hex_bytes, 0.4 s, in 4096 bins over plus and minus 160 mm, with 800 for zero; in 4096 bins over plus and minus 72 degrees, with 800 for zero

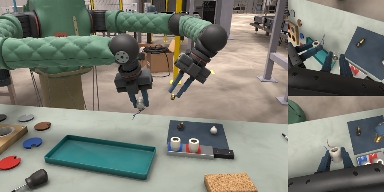R -12 322 727, 22 93 30, 97 -17 -17, 29. L 105 287 743, -54 84 -7, 84 54 -8, 21. Camera 1292, 0 38 93, 100 1 0

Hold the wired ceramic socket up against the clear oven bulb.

72B7B76257028F6A2CFED80D4777989AE92166FE67
